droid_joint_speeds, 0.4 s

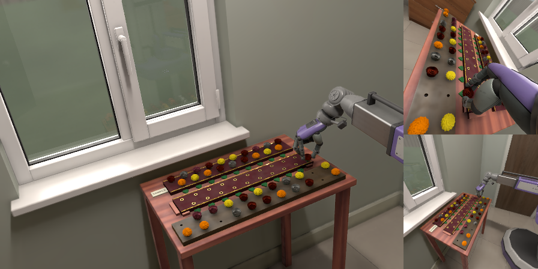R joints -9 94 140 34 -79 -67, 677 204 72, 0 0 -100, 28 96 0, 21, tips 15 29 122, 24 64 123, 7 65 123, -8 29 69, -16 30 60. Torso joints 468. Camera -427 711 804, 88 -11 -46, -19 -97 -12

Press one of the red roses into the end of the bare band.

[0.01, -0.04, 0.179, 0.01, 0.02, -0.03, 0.94, 0.000, 0.000, 0.000, 0.000, 0.000, 0.000, 0.000, 0.000, 0.000, 0.000, -0.002, -0.006, 0.000, 0.003, -0.001, 0.000]
